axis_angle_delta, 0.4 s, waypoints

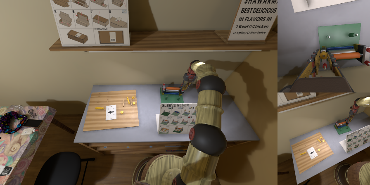R 812 -88 138, 0 -1 -100, -11 99 -1, 27. Base. Camera 56 206 932, 60 14 -79, 22 -98 0

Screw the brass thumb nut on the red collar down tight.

position: 0.0 0.1 0.0; rotation: 0.94 0.33 -0.03 0.5; gripper: 4.2
base: 0.0 0.0 0.0
